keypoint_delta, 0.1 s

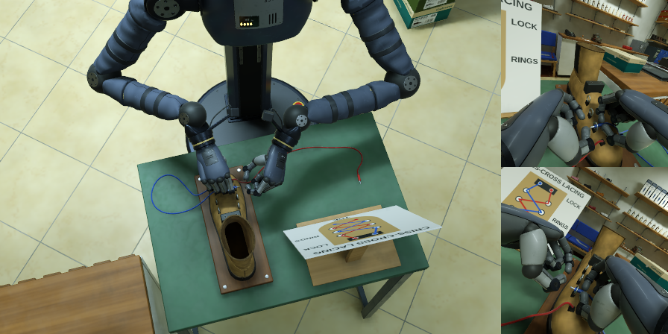R -62 1513 597, 29 88 -36, 24 -44 -87, 0, tips 18 36 106, 20 53 108, 7 44 66, -10 41 60, -21 41 53. L -25 1503 610, -77 60 -22, -19 11 97, 5, tips 18 -33 106, 18 -62 107, 6 -44 74, -10 -40 66, -21 -39 60. Base. Camera 1589, -1 92 40, 100 1 0

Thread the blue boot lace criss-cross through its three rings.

R505501501500502504502498496t500504498i500497498m500500500r500500500l500500500 L500500500501500495499501504t500500500i500501500m500500500r500500500l500500500 B500500500
